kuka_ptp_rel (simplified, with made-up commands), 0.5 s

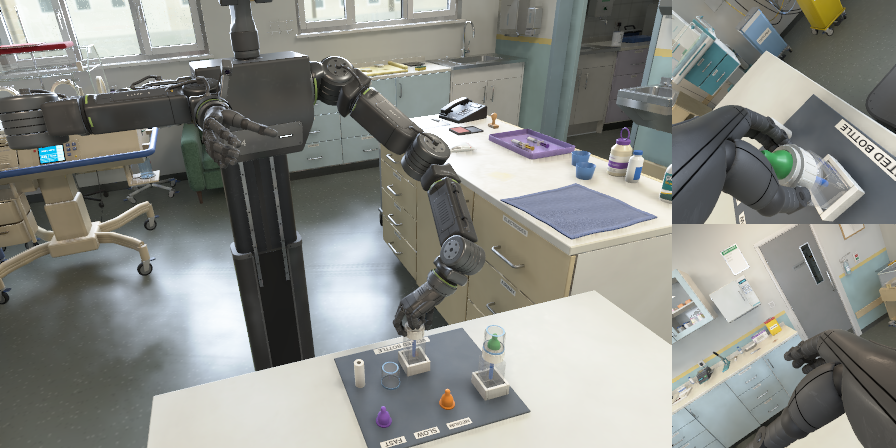R joints 100 50 -92 137 20 -81 165, 528 -90 593, 70 65 -29, 70 -71 7, 81, tips 13 -10 103, 18 89 104, 3 90 105, -11 90 102, -24 88 86. L joints 49 33 -70 53 105 -66 -98, 512 201 113, 0 0 -100, 18 98 0, 38, tips 13 -14 104, 20 -64 105, 6 -65 105, -8 -34 48, -18 -34 44. Torso joints 928. Base. Camera 1230 -202 780, -85 28 -44, 35 93 -7

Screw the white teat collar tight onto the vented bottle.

L: PTP_REL {A1 -4.44, A2 6.95, A3 0.96, A4 12.82, A5 -3.44, A6 15.51, A7 22.77}
L: GRIP(49.4)
L: SET_thumb({thumb_x -0.4, thumb_y 7.6, thumb_z 0.2})
L: SET_index({index_x 0.1, index_y -5.5, index_z 0.1})
L: SET_middle({middle_x 0.0, middle_y -7.2, middle_z 0.2})
L: SET_ring({ring_x 0.1, ring_y 0.2, ring_z 3.0})
L: SET_little({little_x -0.3, little_y 0.0, little_z 2.0})
